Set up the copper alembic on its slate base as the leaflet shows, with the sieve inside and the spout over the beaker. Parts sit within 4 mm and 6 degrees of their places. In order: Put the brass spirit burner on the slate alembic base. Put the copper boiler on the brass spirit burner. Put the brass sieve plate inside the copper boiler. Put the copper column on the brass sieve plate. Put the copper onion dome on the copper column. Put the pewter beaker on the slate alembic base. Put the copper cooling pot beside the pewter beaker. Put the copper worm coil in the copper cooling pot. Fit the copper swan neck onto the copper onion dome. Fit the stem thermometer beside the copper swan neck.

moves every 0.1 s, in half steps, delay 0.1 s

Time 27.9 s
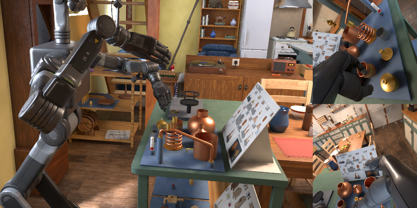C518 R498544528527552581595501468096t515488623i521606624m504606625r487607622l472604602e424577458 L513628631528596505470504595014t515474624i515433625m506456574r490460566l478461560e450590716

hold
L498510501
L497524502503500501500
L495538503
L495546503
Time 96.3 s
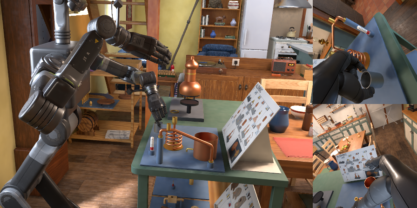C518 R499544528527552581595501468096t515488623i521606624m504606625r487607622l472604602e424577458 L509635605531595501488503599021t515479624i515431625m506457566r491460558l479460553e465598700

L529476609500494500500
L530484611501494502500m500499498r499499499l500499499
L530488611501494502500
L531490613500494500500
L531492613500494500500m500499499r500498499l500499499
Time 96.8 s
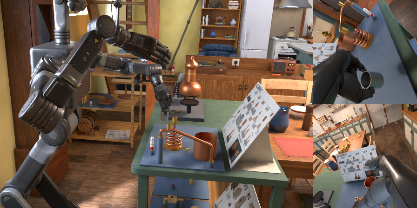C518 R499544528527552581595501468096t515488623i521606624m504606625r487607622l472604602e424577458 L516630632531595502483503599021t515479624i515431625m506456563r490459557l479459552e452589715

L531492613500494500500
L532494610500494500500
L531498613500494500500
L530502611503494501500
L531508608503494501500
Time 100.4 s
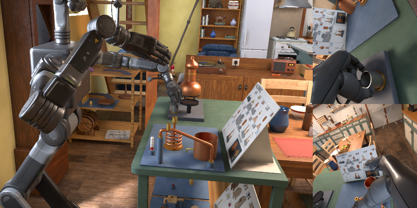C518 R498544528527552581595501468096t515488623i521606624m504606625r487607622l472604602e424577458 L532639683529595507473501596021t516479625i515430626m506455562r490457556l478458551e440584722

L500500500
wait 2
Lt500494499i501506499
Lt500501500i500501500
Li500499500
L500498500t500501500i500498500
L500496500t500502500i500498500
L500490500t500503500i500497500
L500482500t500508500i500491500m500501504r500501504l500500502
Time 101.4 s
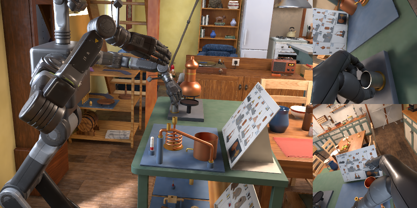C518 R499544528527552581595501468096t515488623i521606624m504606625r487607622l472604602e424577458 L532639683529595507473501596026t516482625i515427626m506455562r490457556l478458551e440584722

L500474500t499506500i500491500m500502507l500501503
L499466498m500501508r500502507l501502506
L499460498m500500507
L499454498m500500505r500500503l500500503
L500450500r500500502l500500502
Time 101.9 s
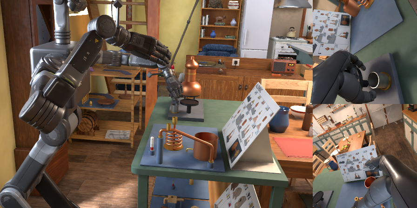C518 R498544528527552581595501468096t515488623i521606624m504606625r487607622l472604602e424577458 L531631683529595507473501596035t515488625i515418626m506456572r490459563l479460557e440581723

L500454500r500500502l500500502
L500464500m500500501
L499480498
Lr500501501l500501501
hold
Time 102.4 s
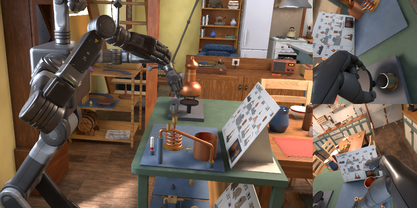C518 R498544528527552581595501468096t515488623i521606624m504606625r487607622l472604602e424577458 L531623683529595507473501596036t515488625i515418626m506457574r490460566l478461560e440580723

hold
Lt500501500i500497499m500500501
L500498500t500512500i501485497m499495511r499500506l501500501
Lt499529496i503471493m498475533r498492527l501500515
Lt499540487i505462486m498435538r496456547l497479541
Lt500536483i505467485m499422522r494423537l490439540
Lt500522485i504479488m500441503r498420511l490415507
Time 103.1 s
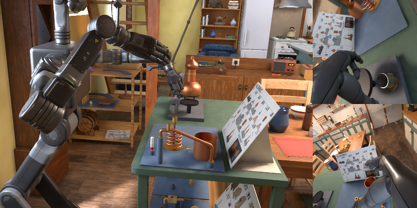C518 R498544528527552581595501468096t515488623i521606624m504606625r487607622l472604602e424577458 L532623683529595507473501596096t515522619i518384616m504416615r486439607l478455590e440580723

Lm500473494l492434484
Lm500489495r503480491l499473484
Lr502493496l501492491
L503496482t501495505i500508506m500505505r501505505l504507507
L507492451t500489509i500513510m500512510r500511509l503511510
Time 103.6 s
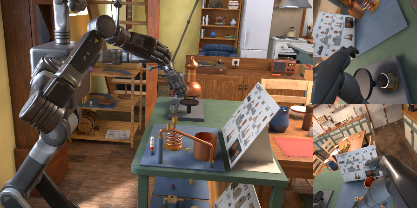C518 R498544528527552581595501468096t515488623i521606624m504606625r487607622l472604602e424577458 L532623683529595507473501596096t515536607i521370607m504370609r487371606l470377586e441580723

L513490416501498497500t500488509i500513510m500513510r500512509e531508485
L518490394t500489506i500512508m500512508r500512508e541512479
L520492386501496497500t500493504i500505504m500506504r500504503l499502501e553514471
L519494381i500505503m500505503r500504503l499500500e560516464
L519494384499498498500t500497502r500502502
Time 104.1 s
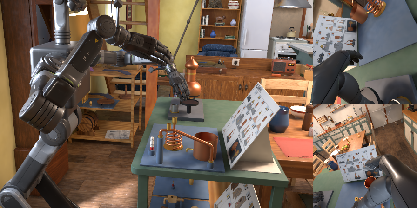C518 R498544528527552581595501468096t515488623i521606624m504606625r487607622l472604602e424577458 L536622660530595509471501596096t515521618i521386620m504387622r487386617l473393600e452583717

L519496384499498498500i500503501
L520496386501496497500t500501498i500504501m500502500
L519496384500496496500t500505497i500501500m500500499
L517496385t500499500i500498499m500499500
L519496384499498498500t500493503i500499500m500501500
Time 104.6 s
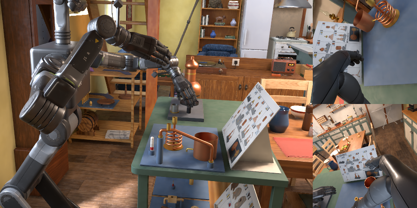C518 R499544528527552581595501468096t515488623i521606624m504606625r487607622l472604602e424577458 L541621631531595509468501595096t515522617i521391621m504389622r487388619l472393601e468588702

L519496384501496497500t500488505i500502501m500502501
L517500385t500489504i500505502m500504501
L517498385500496496500t500503500i500499500m500499500e552500415
L518500387l499497498
L518498387498498497500
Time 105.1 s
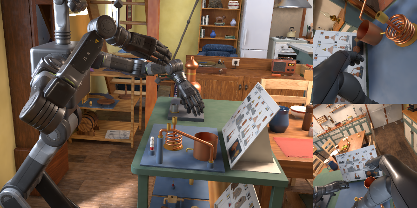C518 R499544528527552581595501468096t515488623i521606624m504606625r487607622l472604602e424577458 L546621601532594511465501594096t515513622i521391622m504391623r487388619l472393600e483589681

L516500388499498498500t500502499
L516498388500496496500m500499500l500499499
L517500385
L516502388498498497500
L518504387498498497500l500499499
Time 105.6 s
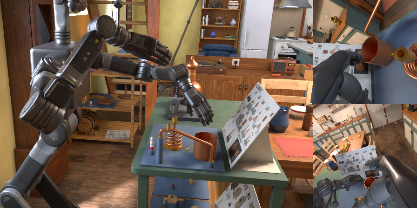C518 R499544528527552581595501468096t515488623i521606624m504606625r487607622l472604602e425577458 L551622572533594512463502593096t515517621i521389621m504389623r487388619l472393600e490588654

L516508398501496497500
L513512416l500499499e497482405
L508512445l500499499e496480438
L504504476498500497500l499496498
hold
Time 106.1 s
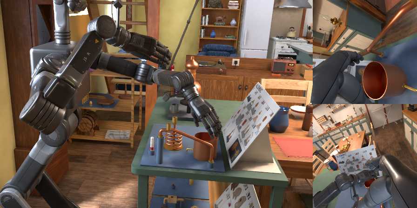C518 R499544527527552581595501468096t515488623i521606624m504606625r487607622l472604602e425577458 L554625550534593513461501592096t515517621i521389621m504389623r487388619l473395602e490584634

hold
Ll500498499
Ll500498499
hold
L498498504
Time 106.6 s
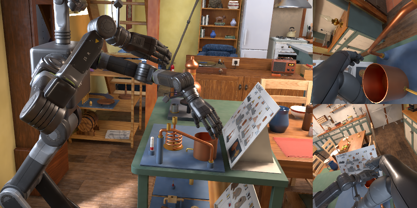C518 R499544528527552581595501468096t515488623i521606624m504606625r487607622l472604602e425577458 L555624550535593512461503592096t515517621i521389621m504389623r487388619l472391599e490585634

Ll499499499
hold
L498496504l500499499
Ll500499499
hold
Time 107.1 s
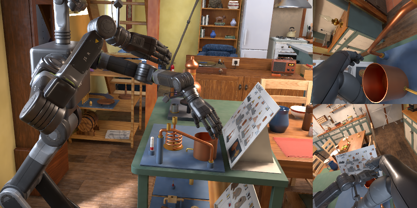C518 R499544528527552581595501468096t515488623i521606624m504606625r487607622l472604602e425577458 L554624551535593512461503592096t515517621i521389621m504389623r487388619l473394601e490585635

L497500502l500499499
L497508502l499496497
L495520503l499496497e500502500
L496532505e500498504
L496538505e502496503
L498534504e500498500
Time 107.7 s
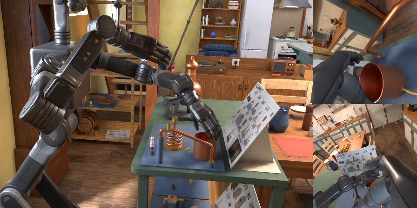C518 R499544528527552581595501468096t515488623i521606624m504606625r487607622l472604602e425577458 L554630551535593512461503592096t515517621i521389621m504389623r487388619l473394601e490585636

L497522502e501498497
L498508501e500498496
Le500498496
hold
hold
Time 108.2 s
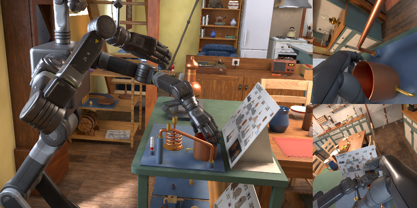C518 R499544528527552581595501468096t515488623i521606624m504606625r487607622l472604602e424577458 L554634551535593512461503592096t515517621i521389621m504389623r487388619l473394601e490584636

hold
Lt500495503i500505503m500506503r500507502l499505503
hold
Lt500495502i500507503l500505503
Lt500495502i500506502m500505500r500503501l500505502
L497498502i500501500m500505500r500506501l500505502
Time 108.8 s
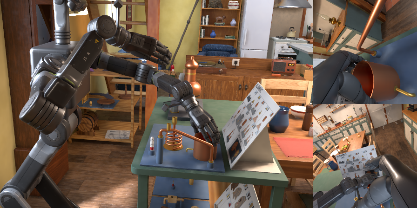C518 R499544528527552581595501468096t515488623i521606624m504606625r487607622l472604602e424577458 L554634551535593512461503592096t515512623i521396625m504395626r488395621l473402605e490584635

Lt500502500i500498500l500503501
Lm500505500r500505500l500501501
Lm500505500r500504500l500505502
Li500498499r500504500l500511502
Lt500488503i500503501m500502500r500499500l500495498
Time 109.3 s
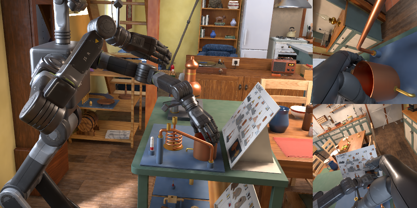C518 R499544528527552581595501468096t515488623i521606624m504606625r487607622l472604602e425577458 L554634551535593512461503592096t515514622i521394624m504401625r488403622l472410609e490584636

Lt500477505i499509503m500504501
Lt501468505i499515504m500508501r500498500
L499490503t500473504m500511501
L500476504498498501500t500472503i500519504m500517499r500504501l500502501
L499456510r500505501l500503502
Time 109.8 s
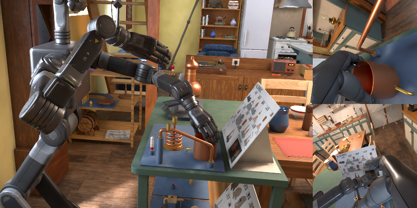C518 R499544528527552581595501468096t515488623i521606624m504606625r487607622l472604602e425577458 L554633551535593512461503592093t515506625i521397625m504399626r487400622l472401605e490584636

L497438521499496498500
L495424537499494498500i499517503
L497412552500492500500
L495412567500492500500e509456556
L497420580500494500500e505458571
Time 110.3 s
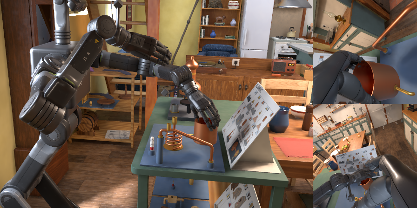C518 R499544528527552581595501468096t515488623i521606624m504606625r487607622l472604602e424577458 L554615561535593513456503590090t516506625i521401626m504401625r487403622l472404607e492576646

L495434593501492502500t498473503i499513503e501466575
L496444602501492502500e493476583
L495454608501492502500e488480586
L495460612500492500500t499471503m501514500r501501500
L494468613500492500500
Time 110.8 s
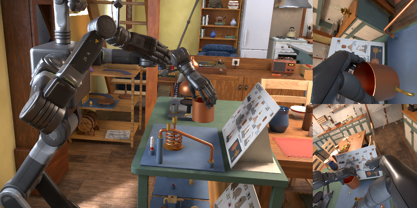C518 R499544528527552581595501468096t515488623i521606624m504606625r487607622l472604602e425577458 L553602586533593516450503587092t514508624i521399626m503402626r487403622l472404607e490570668

L495474615500492500500
L495478615501492502500
L496484616501492502500
L495486615501492502500e460494575
L494492617500492500500e454492577
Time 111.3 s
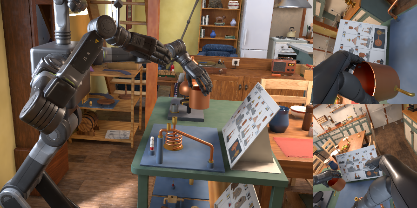C518 R499544528527552581595501468096t515488623i521606624m504606625r487607622l472604602e424577458 L552597615532593518444503583092t514507624i521399626m504402626r488403622l472404607e482569689

L494494617500492500500
L494498617500492500500
L496500616501492502500
L496506616501492502500
L496508616500492500500
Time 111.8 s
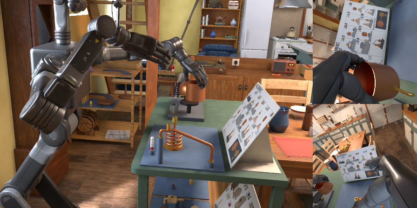C518 R499544528527552581595501468096t515488623i521606624m504606625r487607622l472604602e425577458 L551598644530593520439502579092t514507624i521399626m504402626r488403622l472404607e469570706

L495512615500492500500
L495520612502492499500e447500543
L495530605503492501500
L495536593501492502500
L494536577500494500500
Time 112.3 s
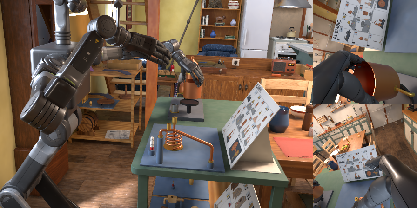C518 R499544528527552581595501468096t515488623i521606624m504606625r487607622l472604602e425577458 L550604671529593523434502575092t514507624i521399626m504402626r488403622l472404607e456571716

L497532559500496500500
L497526540500496500500
L498516523t500472503r500502500
L496508509
L498500501502500499500
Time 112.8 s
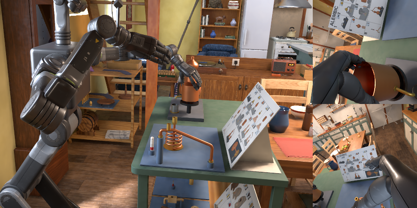C518 R499544528527552581595501468096t515488623i521606624m504606625r487607622l472604602e425577458 L550611681528593523432502573091t515507624i521399626m504402626r487404622l472404607e451573719

hold
hold
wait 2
L498496497
hold
hold
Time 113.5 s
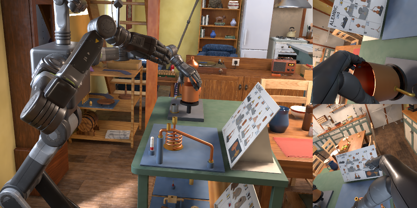C518 R499544528527552581595501468096t515488623i521606624m504606625r487607622l472604602e425577458 L550611680528593524432502573091t515507624i521399626m504402626r487404622l472404607e451573719

L499496498
hold
hold
L501500497503500505500
L501502494506500513500
L501506494506500510500
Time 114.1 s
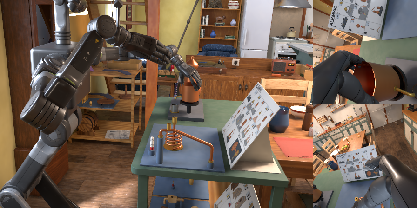C518 R499544528527552581595501468096t515488623i521606624m504606625r487607622l472604602e425577458 L550611680526593525432500573091t515507624i521399626m504402626r487404622l472404607e453573718

L501506497504500507500
L501506497501500502500
Lt499473503m502513500r500502500
L498500501498500497500
L495502503497500495500
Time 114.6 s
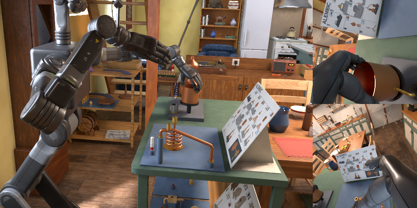C518 R499544528527552581595501468096t515488623i521606624m504606625r487607622l472604602e425577458 L551613679522594527432495573091t514507624i521399626m504402626r487404622l472404607e455573717

L493504504494500494500
L493504504
hold
hold
hold
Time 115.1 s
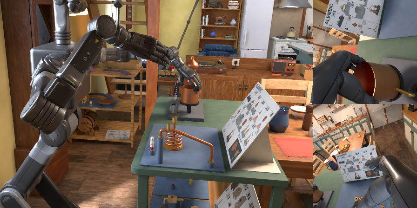C518 R499544528527552581595501468096t515488623i521606624m504606625r487607622l472604602e425577458 L550614680525594524432500573091t514507624i521399626m505402626r487404622l472404607e453574718

hold
Lt500474503m500513499r501503500
L498500501
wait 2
Lt500480503i498510502m501509500r500502500
Lt500493502i500503501m500503500r500501500
Lt500501500i500499500m500499500r500499500
Lt500500499m500498500r500498500l500499499
Lt500501499i500498499m500498500r500497500l500498499
L498498501i500498499m500498500r500497500
L498494501t500503498i500496498m500497500r500497500
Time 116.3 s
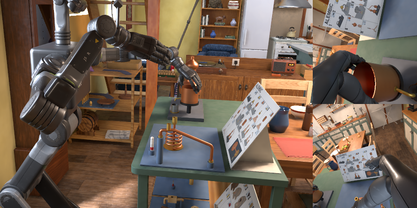C518 R499544528527552581595501468096t515488623i521606624m504606625r487607622l472604602e425577458 L550614680525594524432499573096t515511623i521399626m504401626r487402622l472403606e453574718

L498490501t500501499i500494497
L498484501t500499500i500493497l500499500
L498476501t500497501i500493496
L500466500i500496498m500499500r500499500l500498499
L500458500t500501500m500493498r500493499l500497499
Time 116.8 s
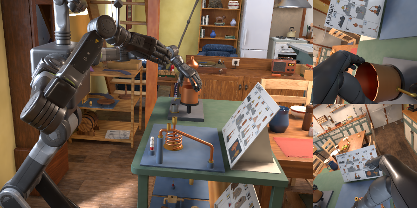C518 R499544528527552581595501468096t515488623i521606624m504606625r487607622l472604602e425577458 L550611680525594524432499573096t514510622i521396625m504398626r487400622l472401605e453573718

L499452498t500504499i500496498r500491498l500495497
L499452498l500493496
L499460498t501503499r501496499l500494496
L498472501l500496497
L498484501t501501500m500499500
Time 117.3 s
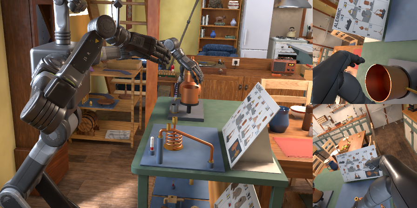C518 R499544528527552581595501468096t515488623i521606624m504606625r487607622l472604602e425577458 L550600680525594524432499573096t515514621i521396625m504391624r487391620l472394601e454570717

Lt500501500
L499498498
Li500495498
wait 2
Li501497499m501501500r499508501l500502501
Lt500498501i502499500r500538498l501518507
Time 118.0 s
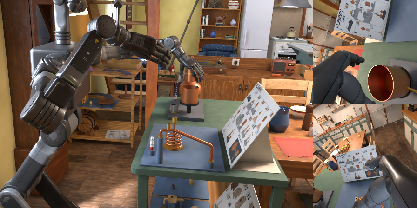C518 R499544528527552581595501468096t515488623i521606624m504606625r487607622l472604602e425577458 L550599680525594524432499573096t515515621i521394624m504391624r488392620l472393600e454570717

Li503500500m502502501r501565473l505552500
Lt500497501m502502501r502557452l507565472
Lt500498501r501530450l505546456
Lr500507472l502517463
Lr501500490l500500484
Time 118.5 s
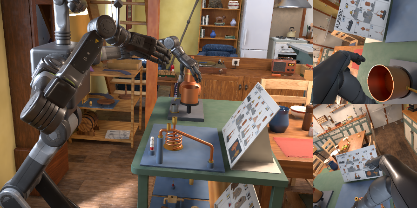C518 R499544528527552581595501468096t515488623i521606624m504606625r487607622l472604602e425577458 L550599680525594524432499573096t515513623i524394624m506393625r489460569l478461566e454570717

Ll501500495
Lr501500498l501500496
Li500502500m500501500r500500499
L494496480t500494501i500510501m500507500e502492499
L486494448499504498500t500489501i500515501m500512500
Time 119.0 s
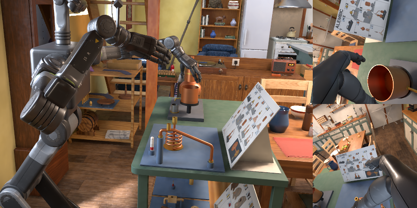C518 R499544528527552581595501468096t515488623i521606624m504606625r487607622l472604602e425577458 L550599679525594524432499573096t515511623i524398625m506395625r490460566l479461560e454570717

L478494412499506498500t500489501i500514501m500513500
L473500394500506500500t500488500i500513500m500513500
L471500383498508501500t500488500i500512500m500513500
L471502383498508501500t500488500i500511500m500512500
L471504383498508501500t500487500i500512500m500512500e538496471
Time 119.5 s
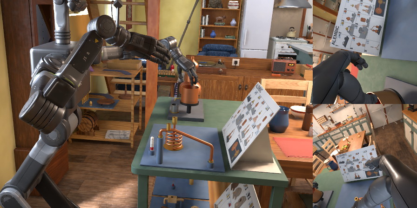C518 R499544528527552581595501468096t515488623i521606624m504606625r487607622l472604602e424577458 L544599654527594522436500577059t515492624i524420625m506416625r490460566l479461560e460570713

L471506383497508499500t500489500i500505500m500512500e545500462
L472504385499508498500t500490500i500505500m500505500e545504459
L469508384499508498500t500497500m500505500e550504452
L470508386498508501500t500497500
L470508386498508501500i500502500
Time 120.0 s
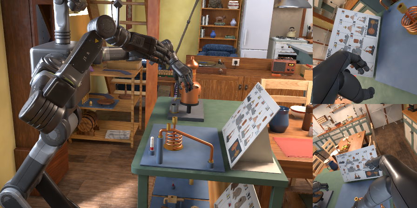C518 R499544528527552581595501468096t515488623i521606624m504606625r487607622l472604602e425577458 L537602624528594519441501581038t515480624i524428625m506427625r490460566l479461560e472571702

L472508385497508499500t501488498i499507499m500506499r500500498l500500498
L470512386497506499500t500497500i500502500m500501500r500500499l501500500
L470514386497506499500t500501500i500498500m500499500r500500501l500500501
L471514388500508500500m500497501r500500501l500500501
L471518388500508500500e540502413
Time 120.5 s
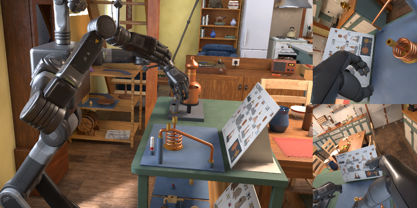C518 R499544528527552581595501468096t515488623i521606624m504606625r487607622l472604602e425577458 L530605594529594516447502585033t515477624i524429625m506429625r490460566l479461560e485573683

L471522391497508499500
L473526406497506499500
L478532428497506499500
L488526458499504498500
hold
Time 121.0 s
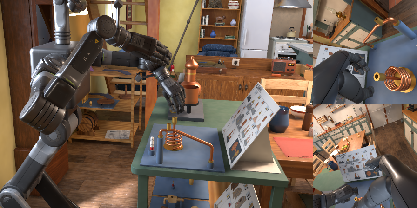C518 R499544527527552581595501468096t515488623i521606624m504606625r487607622l472604602e425577458 L524612573530594514451502587035t515478624i524428625m506428625r490460566l479461560e490576665

L497500499
hold
hold
hold
hold
hold
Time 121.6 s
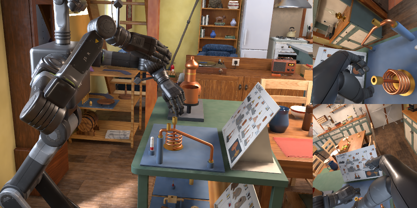C518 R499544528527552581595501468096t515488623i521606624m504606625r487607622l472604602e425577458 L524612572530594514451503587035t515478624i524428625m506428625r490460566l479461560e490576665

hold
L498506504
L497514507
L497524507
L498528504498498501500
L497528502
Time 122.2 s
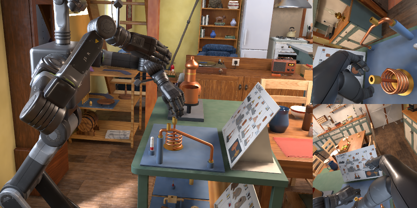C518 R499544528527552581595501468096t515488623i521606624m504606625r487607622l472604602e425577458 L524616573530594514451503587035t515478624i524428625m506428625r490460566l479461560e490579666

L498518504
L498508504
hold
L498498501
hold
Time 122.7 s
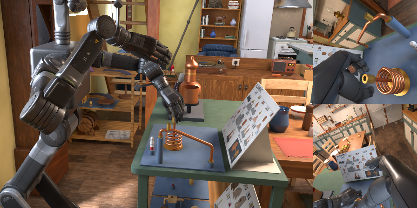C518 R499544528527552581595501468096t515488623i521606624m504606625r487607622l472604602e425577458 L524620573530594514451503587035t515478624i524428625m506428625r490460566l479461560e490581666

hold
Lt500495500i500505500m500505500
hold
Li500505500m500505500
Lt500496500i500505500m500506500
Lt500497500i500505500m500505500
Lt500497500i500505500m500506500
